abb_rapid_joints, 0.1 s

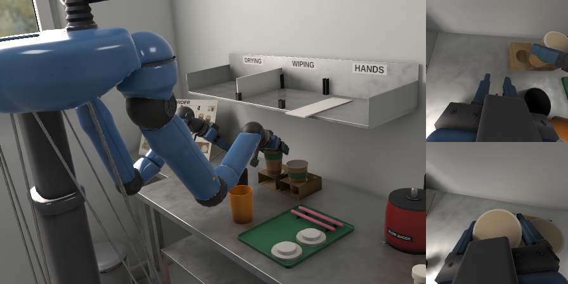R joints -24 28 83 1 -55 -1, 714 66 155, 74 34 -58, 41 -91 0, 85. L joints 6 9 119 11 -84 -12, 599 226 166, 69 -12 -71, -17 -99 0, 31. Torso joints 629. Base. Camera -349 -1077 724, 54 78 -31, 80 -59 -10
T_ROB_R: MoveAbsJ [-23.8,27.5,82.8,0.7,-55.5,-0.9], vmax, fine, tool0;
T_ROB_R: g_MoveTo 84.8;
T_ROB_L: MoveAbsJ [5.9,8.7,119.1,11.0,-84.2,-12.4], vmax, fine, tool0;
T_ROB_L: g_MoveTo 30.8;
Set_torso [628.8];
Set_base [0.0,0.0,0.0];

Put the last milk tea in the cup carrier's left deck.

T_ROB_R: MoveAbsJ [-23.5,32.7,74.3,5.1,-52.3,-6.0], vmax, fine, tool0;
T_ROB_R: g_MoveTo 77.0;
T_ROB_L: MoveAbsJ [5.9,8.6,119.2,11.1,-84.2,-12.4], vmax, fine, tool0;
Set_base [-0.1,0.0,0.0];
